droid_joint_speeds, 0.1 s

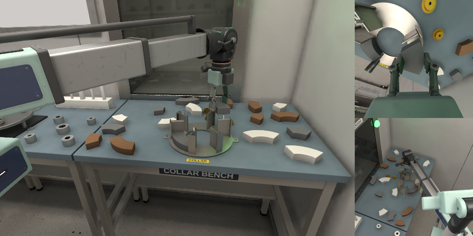R joints -48 92 175 174 0 -92 -82, 596 597 874, 0 0 -100, 77 64 0, 45. Torso joints 585. Base. Camera 563 -109 1174, -15 88 -45, 99 15 -4

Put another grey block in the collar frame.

[0.00, -0.12, 0.000, 0.000, 0.00, 0.11, 0.00, 0.65, 0.000, 0.000, 0.000, 0.00]
